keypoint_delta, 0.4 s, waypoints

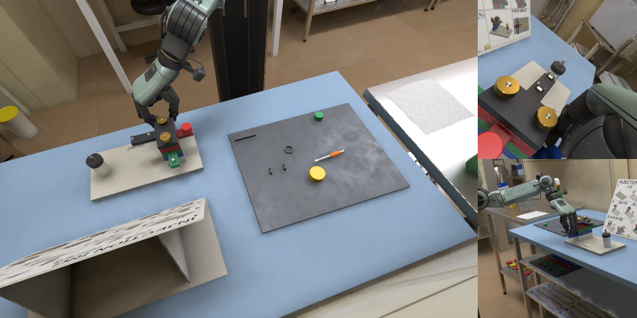R -229 520 460, 0 100 0, -94 0 -35, 18, tips 20 35 148, 31 73 150, 7 71 150, -13 52 67. Base. Camera 600, -4 85 53, 100 4 0

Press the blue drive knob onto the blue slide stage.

R500497500505500502495500498t500497500i500504500m500504500r500500500 B500500500
